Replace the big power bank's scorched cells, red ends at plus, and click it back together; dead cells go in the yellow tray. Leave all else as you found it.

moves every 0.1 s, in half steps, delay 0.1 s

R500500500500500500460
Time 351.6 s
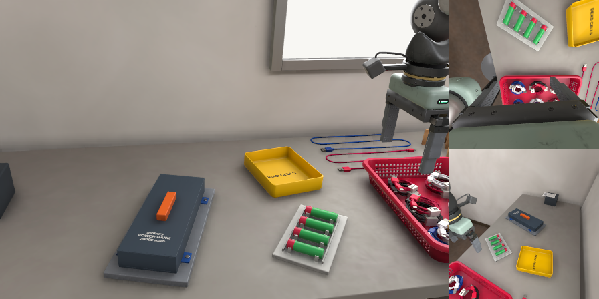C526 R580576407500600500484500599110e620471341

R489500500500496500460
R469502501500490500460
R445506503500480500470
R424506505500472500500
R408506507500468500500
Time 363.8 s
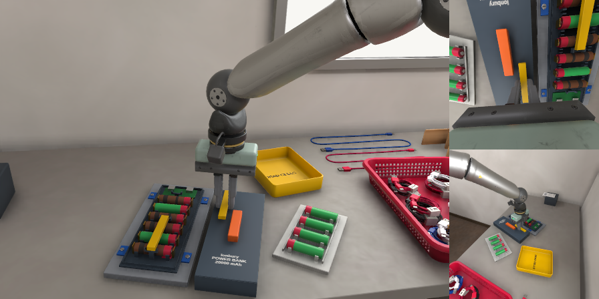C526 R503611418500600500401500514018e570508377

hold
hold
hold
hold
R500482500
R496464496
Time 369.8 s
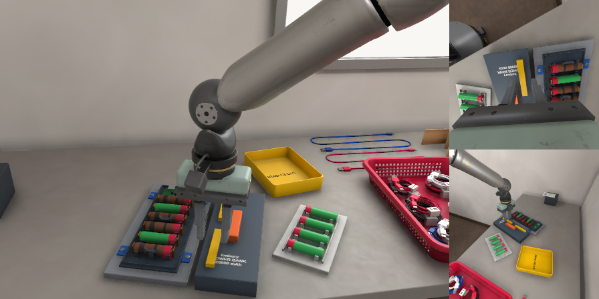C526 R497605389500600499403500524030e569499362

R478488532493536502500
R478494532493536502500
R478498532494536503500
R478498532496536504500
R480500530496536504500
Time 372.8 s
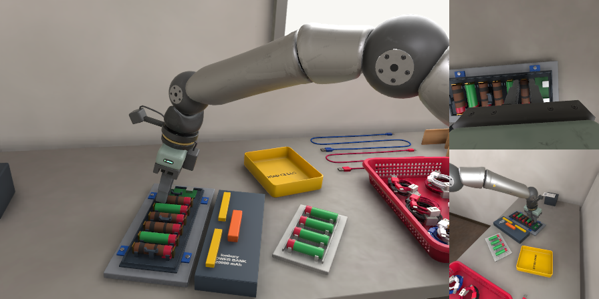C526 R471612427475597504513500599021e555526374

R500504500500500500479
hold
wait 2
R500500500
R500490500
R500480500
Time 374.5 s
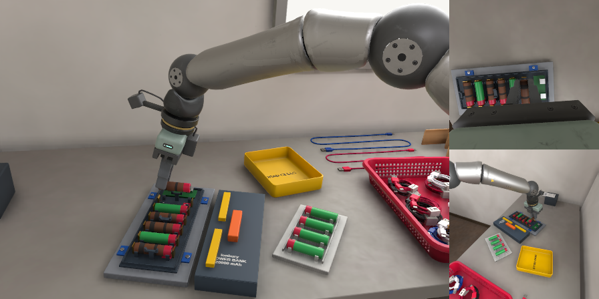C526 R472603427474597504515500599016e557522373

R524474509500524500500
R532482513500532500500
R534486516500536500500
R537492516500538500500
R537496516500540500500
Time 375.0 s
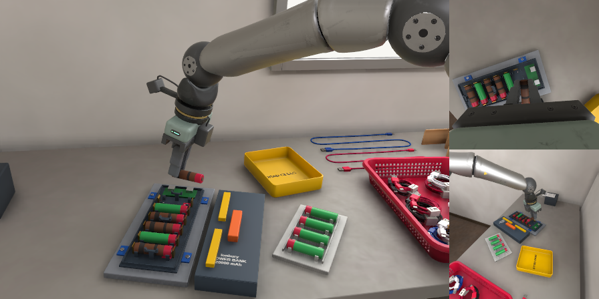C526 R480598430476597511544500590016e560513369

R539496514500540500500
R540498516500538500500
R537500516500538500500
R539502514499538499500
R539500514500538500500
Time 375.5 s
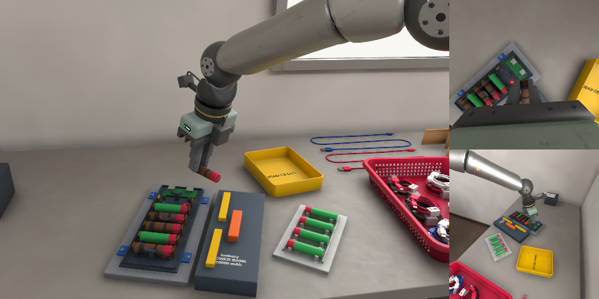C526 R491598435482597519574500568016e561508364

R540498516501538499500e495494479
R540500516501538499500e492496479
R537502513500538500500e495496485
R539500514500538500500e497498489
R540500516499538499500e495500490
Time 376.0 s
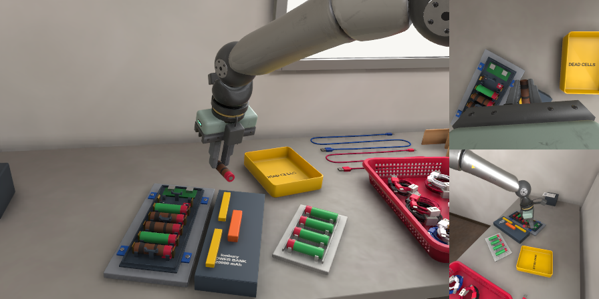C526 R502598439490596525593500536016e560507360

R539500514500538500500
R540500513500538500500
R540500513500538500500
R539500514500538500500
R537500513500538500500
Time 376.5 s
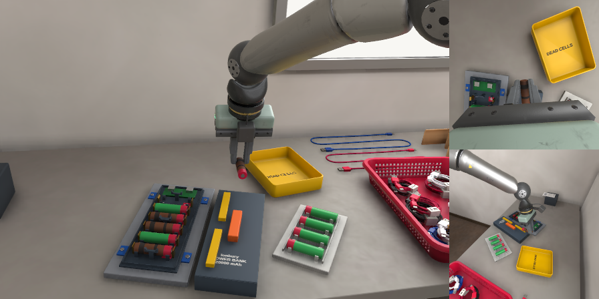C526 R513598443499597526600501500016e559507357

R540500513500538500500
R540500513499538499500
R540498513499538499500
R540500513501538499500
R540500513501538499500
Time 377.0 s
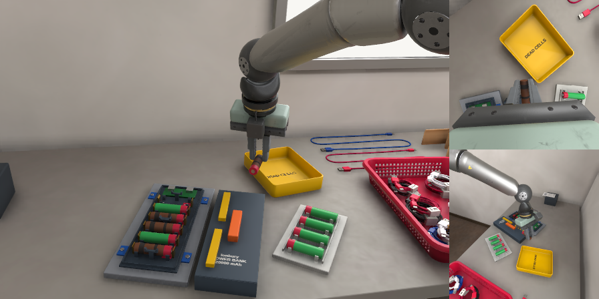C526 R524598446509597525593500464016e557509357

R539500512500538500500
R539500512500538500500
R540500510500538500500
R539500512500538500500
R540502513500540500500
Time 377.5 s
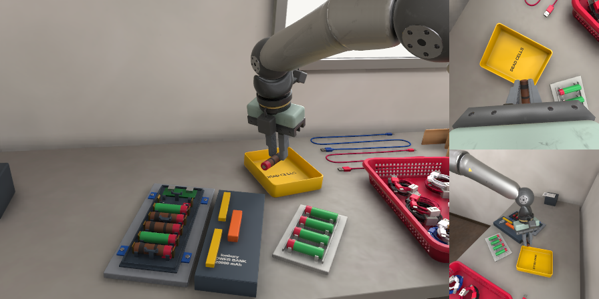C526 R535598450518596520574500433016e556511359

R539504512500538500500
R539508512500538500500
R539516512500538500500
R536524512500536500500
R531546510500532500500
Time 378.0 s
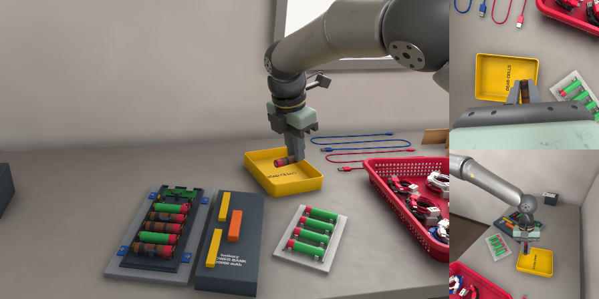C526 R544601453523597513548500412016e556514363

R524566506500524500500
R511562502500512500500
R503544500
R500526500
R500512500500500500510
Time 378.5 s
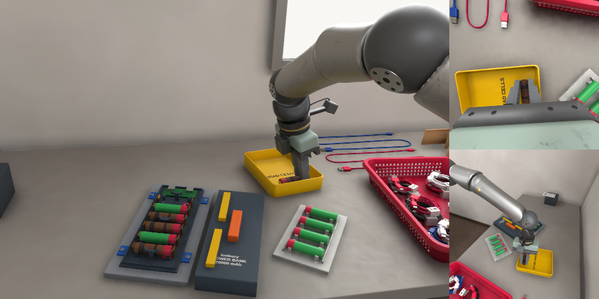C526 R548615454525597509534500406016e553522367

R500504500500500500506
hold
hold
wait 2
R500480500
R501458496500502500500
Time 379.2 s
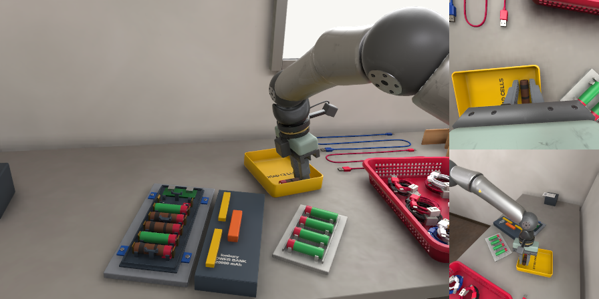C526 R548614454525596509534500406022e553522367

R505446480500512500500
R509444462500524500504
R513458449500532500500
R515476443500536500500e494480456
R515490440500536500500
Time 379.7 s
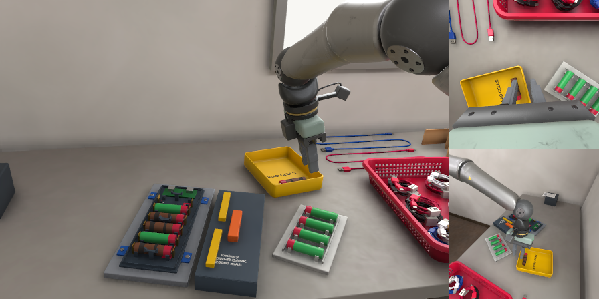C526 R551603445526597505515501401026e555515361

R514498439499536499500
R514500442499536499500
R514500442500536500500
R514502439500536500500
R512504440500536500500
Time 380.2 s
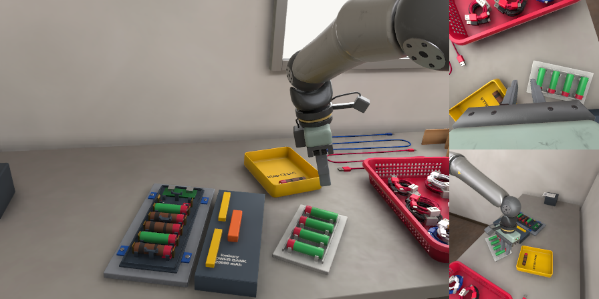C526 R555602426525597495477501403026e553510347

R512508443500534500500
R513514452499530501500
R508524471497518500500
R501530490499508499500
R500520497
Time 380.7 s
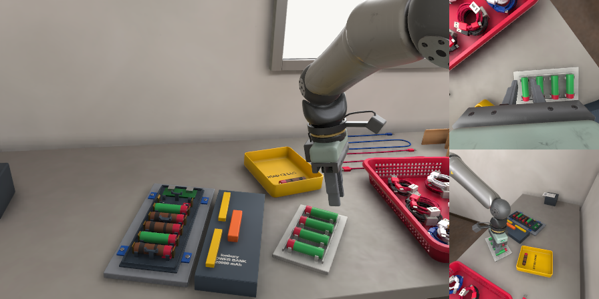C526 R557607416523597489456500410026e552510342

R500506500
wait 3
R500500500
hold
hold
R500514500
R500530500
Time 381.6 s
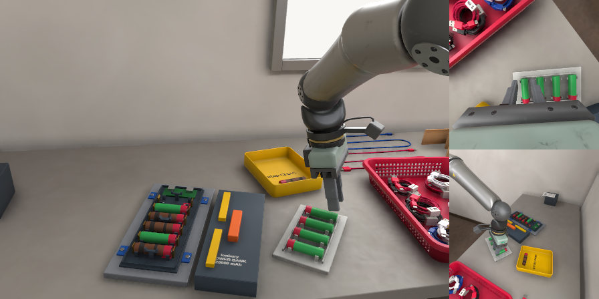C526 R557608416523597489456500410026e552511343

R500532500
R500526500
R500514500
hold
R500502500501498501474
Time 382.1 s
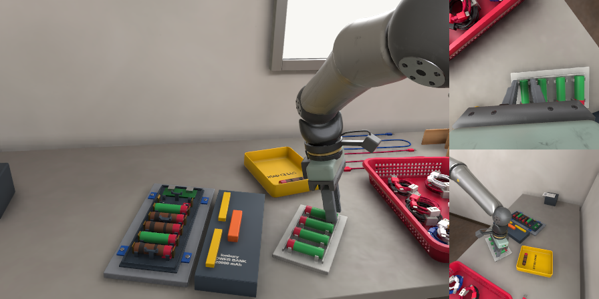C526 R557614416523597489456500410026e550513344

hold
R500502500500500500500
hold
hold
hold
R501482501
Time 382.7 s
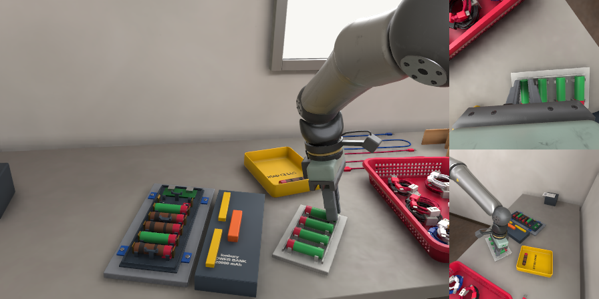C526 R557614416523597489457500410016e550513344

R499460501500498500500
R490442502500488500500
R480440503500476500500
R473452505500466500500
R470470505500462500500
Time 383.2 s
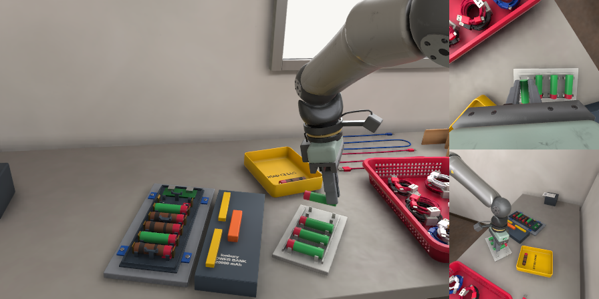C526 R554602417524597492469500405016e554506340

R468484505500462500500
R469490507500464500500
R469492507500464500500
R468496505500462500500
R468498505500462500500
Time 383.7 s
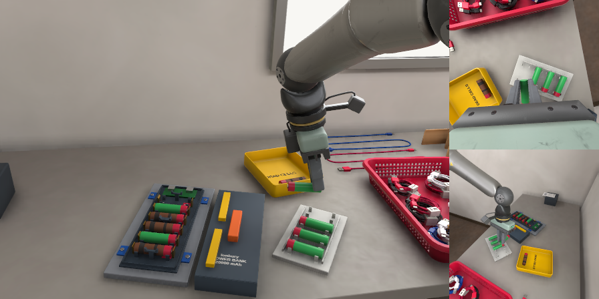C526 R546598418526597501504500400016e555505338

R469498507500462500500
R469500507500462500500
R468500508500462500500
R468500505500462500500e498502496
R468500505499464501500
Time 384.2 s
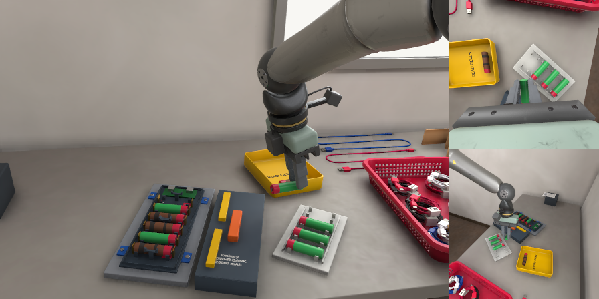C526 R537598420524597510540500408016e555505338

R468500505500464500500
R469500507501462501500
R468500505501462501500
R468500505500462500500
R468500505500462500500
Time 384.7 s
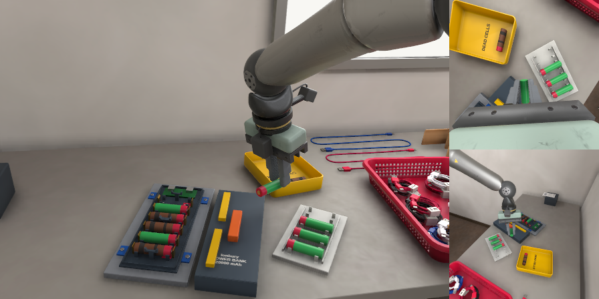C526 R528598422518597518570500429016e556504339

R466498504499464501500
R466500504499464501500
R466500507500462500500
R466500504500462500500
R466500504500462500500
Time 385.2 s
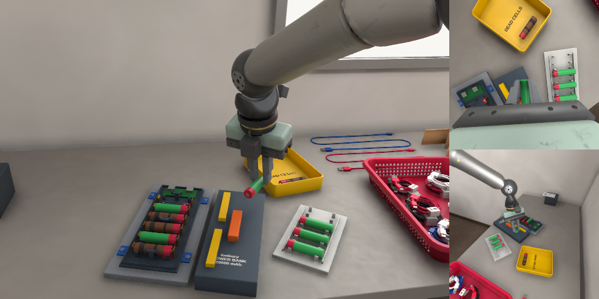C526 R519598423511597523591500458016e557503341

R468500505500462500500
R468500505500462500500
R468500502500464500500
R465498502500464500500
R466498504499462501500
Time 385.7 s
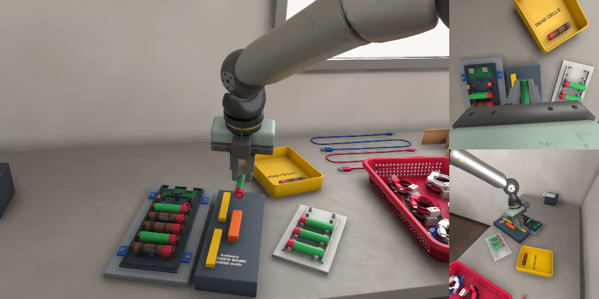C526 R509598424502597525600500493016e558503345

R468500502499462501500
R468500502501462501500
R466500504501462501500
R466500504500464500500
R468500502500464500500
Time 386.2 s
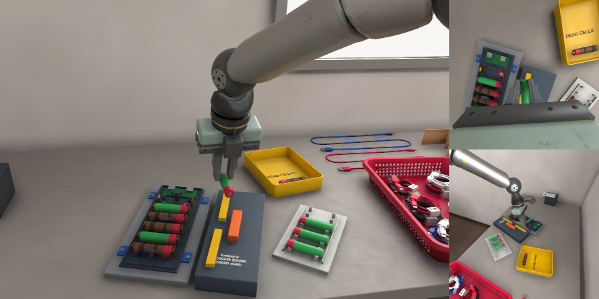C526 R500598425492597524596500529016e560503351

R466500501500462500500
R468498502500462500500
R468500502500462500500
R466500501499462501500
R468500502499464501500
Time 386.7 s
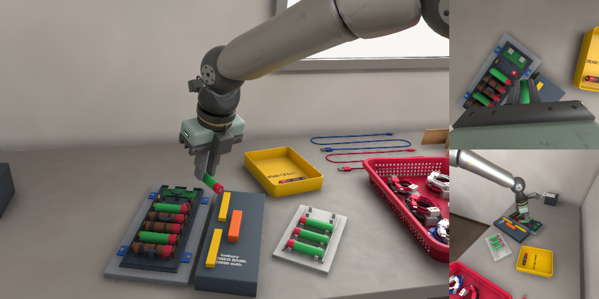C526 R492598425485597521581500559016e560505356

R469500504500464500500
R468500502500462500500
R466502501500462500500
R469502501500462500500
R469502501500462500500
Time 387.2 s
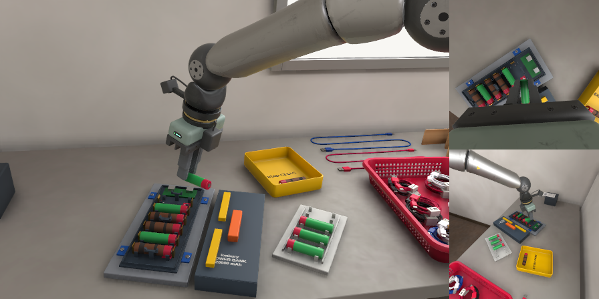C526 R483598426479597514555500584016e560510364

R469504501500464500500
R468508502500464500500
R469512501499464501500
R473518502499468501500
R483526500501480501500
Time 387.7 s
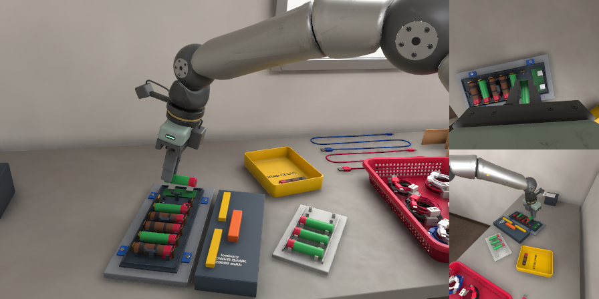C526 R473600426475597504519501598016e557520373

R493532499501492501500
R499522499500498500500
hold
hold
hold
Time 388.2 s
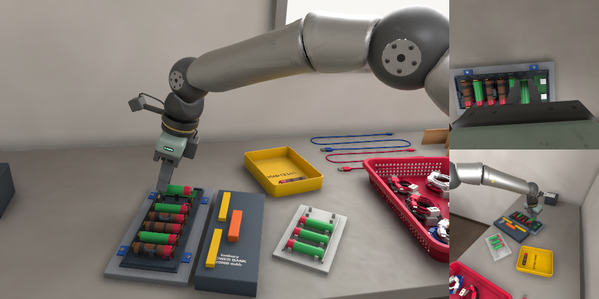C526 R471605426475597503513500599016e557523374

R499510501
R499518501
R499520501
R500516500
R500512500
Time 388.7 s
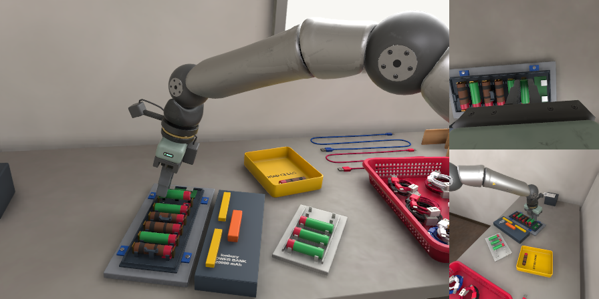C526 R471609427475597503513500599016e556525374

R500508500500500500510
R500504500500500500506
hold
hold
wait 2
R504488498
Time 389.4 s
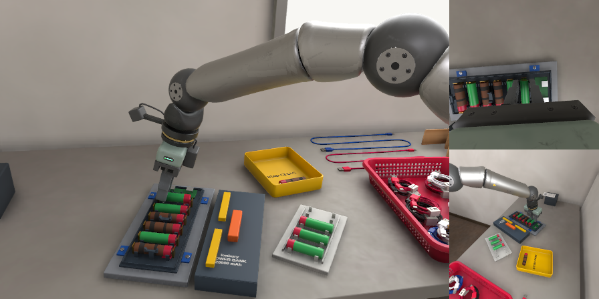C526 R471611427475597503513500599022e556525374

R510478498500500500478
R516480498
R521492498
R517504497
R508512500
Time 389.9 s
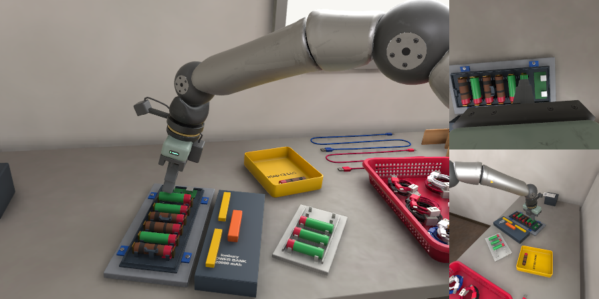C526 R475607426475597503513500599000e558520374

R503518500
R501518501
R500524500
R500528500
R500524500
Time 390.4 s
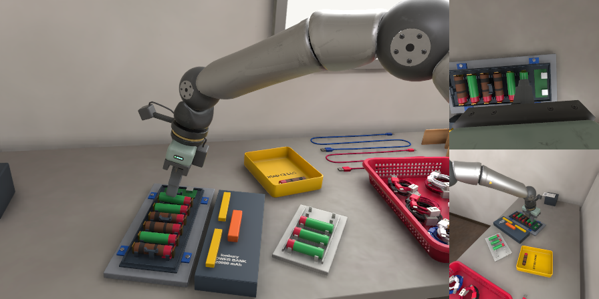C526 R475610426474597503513500599000e558521374

hold
hold
R501504501
R500486497
R491466478
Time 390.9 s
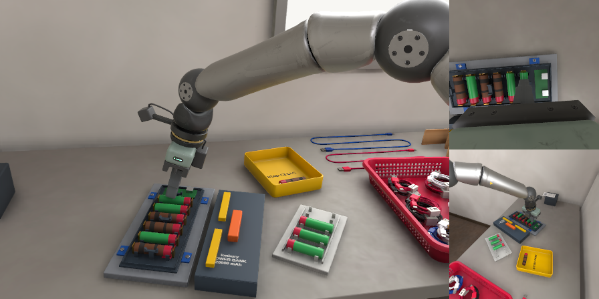C526 R475609426475597503513500599000e558520374

R480456454500502500521
R471474437
R473498436
R480514457
R491520480501500501500
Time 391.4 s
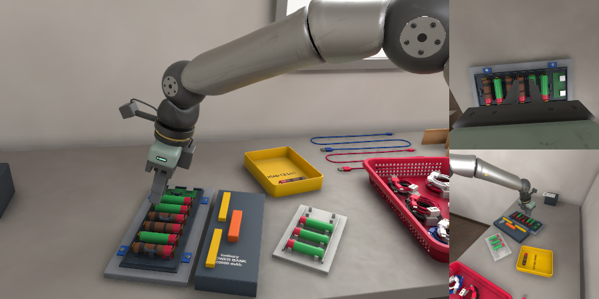C526 R470604412475597503513500599021e557516366

R498516496
R500504497500500500500
hold
hold
R499514501
R499526501
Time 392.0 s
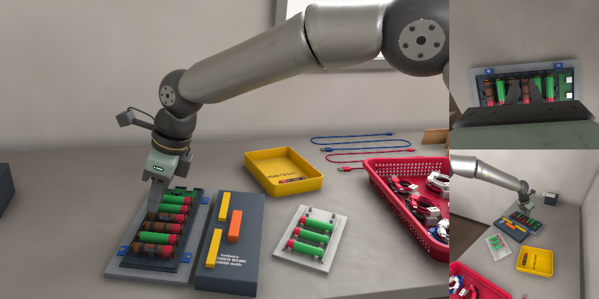C526 R469607411475597504514500599021e555517365

R499530501
R500524500
R500514500
hold
hold
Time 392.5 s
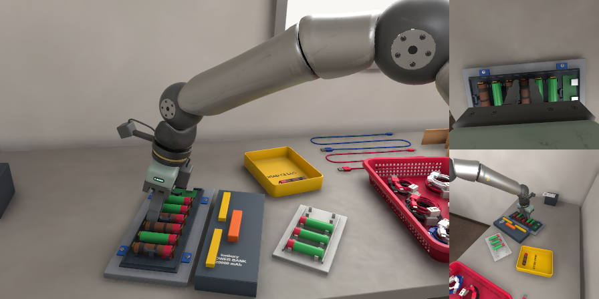C526 R469612411475597504514500599021e554519366

R500504500500500500479
hold
R500504500
hold
R500500500
R500492500
R500480500
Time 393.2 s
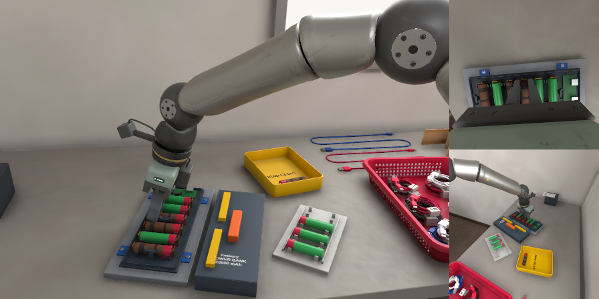C526 R469612411474597503514500599016e555519366

R500468500
R501466499
R500472500
R500476500
R500488500
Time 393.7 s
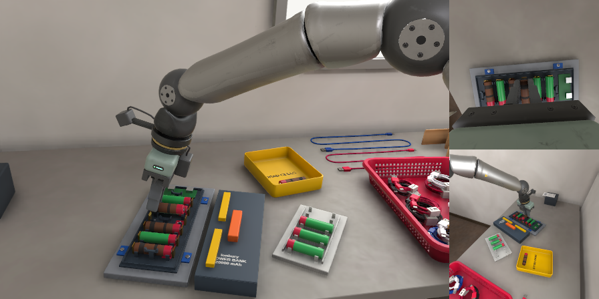C526 R469605411474597504514500599016e556515365

hold
hold
R500500500
R503492503500504500500
R509478505500510500500
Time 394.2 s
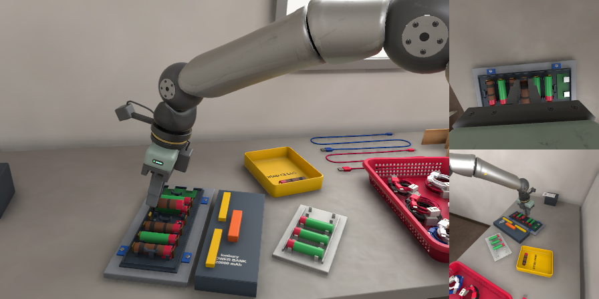C526 R469604411474597504515500599016e556515365

R519472512500518500500
R527476520500528500500
R533484526500534500500
R536490529500538500500
R538496527500538500500
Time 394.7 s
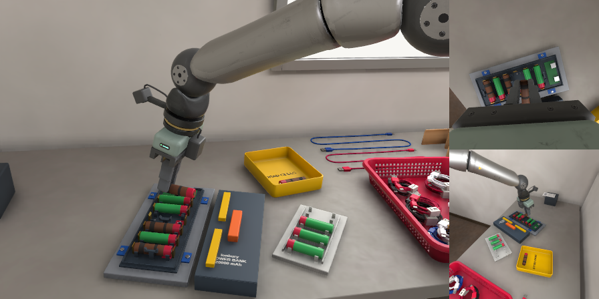C526 R477598417476597511541500591016e559509362

R538498527501538499500
R538498527501538499500
R538500527500538500500
R538500527500538500500e498496484
R538500527500538500500e495498485
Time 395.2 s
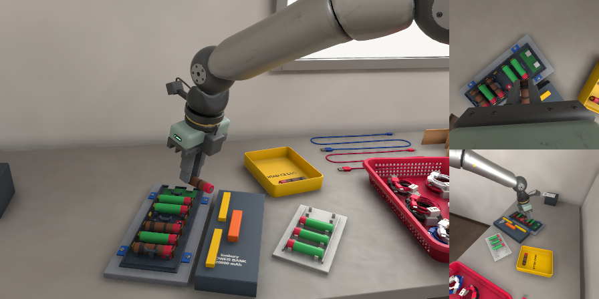C526 R486598424481597518568500573016e560506359

R539500526500538500500
R539498526500538500500
R538500527499538499500
R538500527499538499500
R539500526500538500500
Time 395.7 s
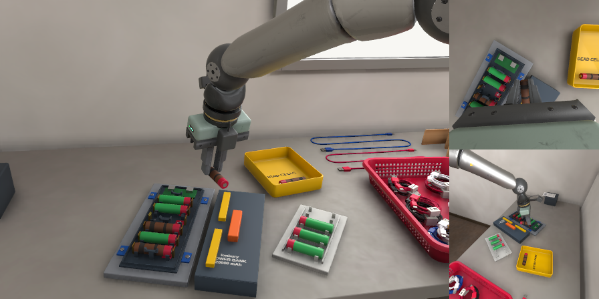C526 R498598432490597523592500540016e559506356

R539500526501538499500
R539500526501538499500
R539500526500538500500
R539500526500538500500
R539502526500538500500
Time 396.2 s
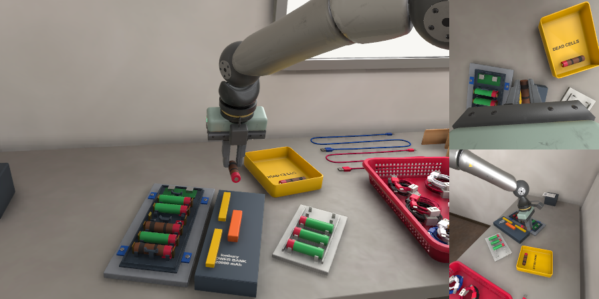C526 R509598439499597526600500504016e558507356

R538500524500538500500
R539498526500538500500
R540500524500538500500
R540500524500538500500
R538500524500538500500
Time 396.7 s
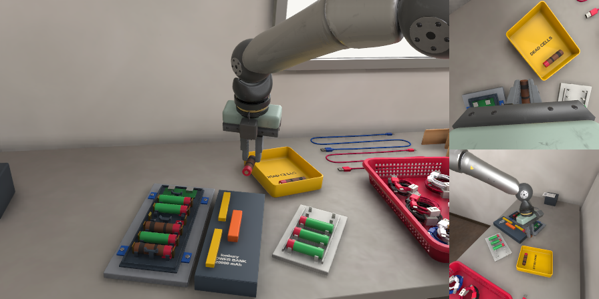C526 R520598446508597524595500467016e557510358

R538500524500538500500
R539500523500538500500
R540500524500538500500
R538500524500538500500
R538500524501538499500
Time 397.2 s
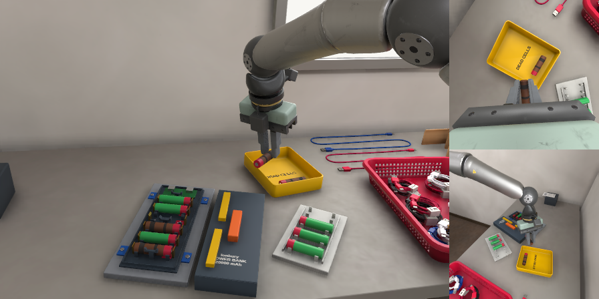C526 R530598453516597520576500435016e556514363

R539502523500538500500
R539504523500538500500
R538510524500538500500
R536516523500538500500
R533534520500534500500
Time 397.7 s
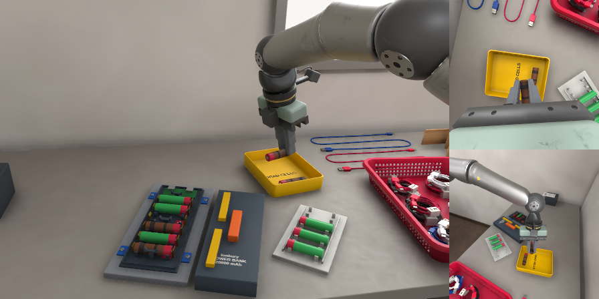C526 R540599459522597513551500414016e556518368

R526558516500528500500
R517564511500518500500
R507552504
R503534500500502500500
R500520500
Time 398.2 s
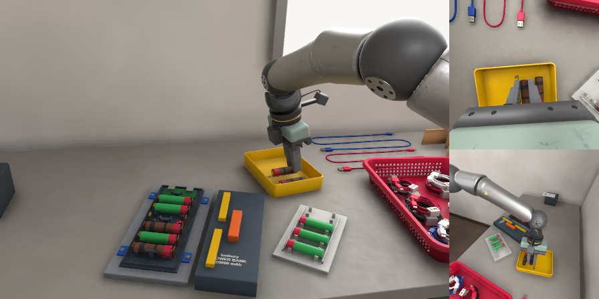C526 R545614462525597509534500406016e555528375

R500506500500500500510
R500500500500500500506
hold
hold
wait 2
R500480500
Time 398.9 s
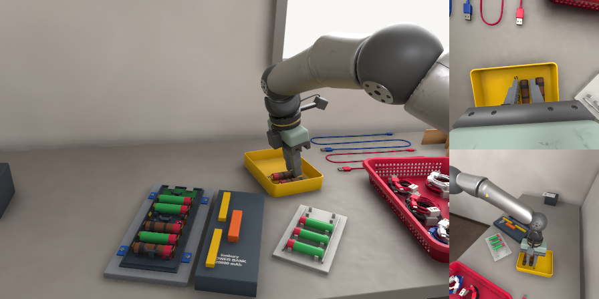C526 R545615462525597508534500406022e555528375

R500458494500502500500
R503444473501510501500
R508442447500522500504
R512458426500530500500e491458439
R513480416500536500500
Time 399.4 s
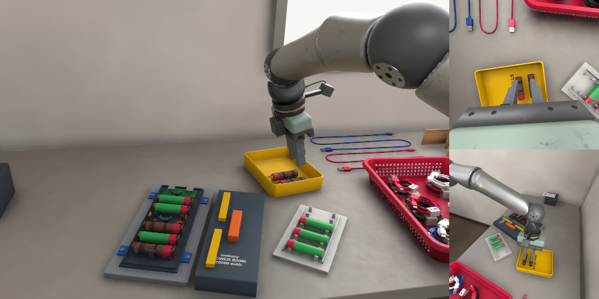C526 R546602454525597506523500403026e555518365

R512494412500538500500
R514498412499536499500
R513500410499536499500
R512500412500538500500
R513500413500538500500
